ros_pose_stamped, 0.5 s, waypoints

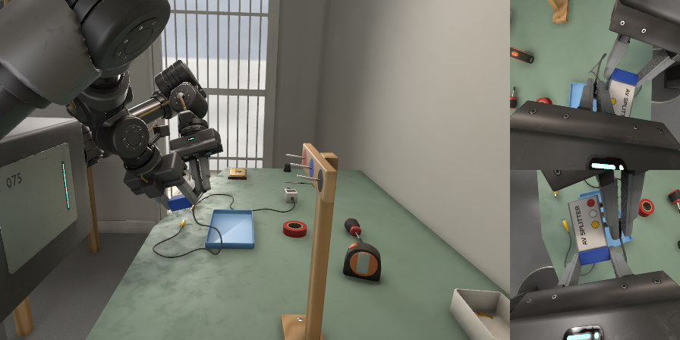R 350 125 122, 37 51 -78, 93 -20 31, 49. L 397 150 150, 21 -53 -82, -93 13 -33, 8. Base. Camera 489 -566 393, 3 96 -27, 100 -3 3
right_pose: {position: {x: 0.3500, y: 0.1246, z: 0.1223}, orientation: {x: -0.703, y: -0.628, z: -0.326, w: 0.068}}
right_gripper: {position: 0.0495}
left_pose: {position: {x: 0.3973, y: 0.1503, z: 0.1496}, orientation: {x: 0.592, y: -0.748, z: 0.289, w: 0.086}}
left_gripper: {position: 0.0078}
base: {forward: 0.0000, left: 0.0000, turn_left: 0.000}

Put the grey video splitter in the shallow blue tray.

right_pose: {position: {x: 0.3593, y: 0.1226, z: 0.1246}, orientation: {x: -0.715, y: -0.611, z: -0.335, w: 0.059}}
right_gripper: {position: 0.0395}
left_pose: {position: {x: 0.4062, y: 0.1457, z: 0.1517}, orientation: {x: 0.546, y: -0.788, z: 0.269, w: 0.088}}
left_gripper: {position: 0.0000}
base: {forward: -0.0002, left: 0.0000, turn_left: 0.000}
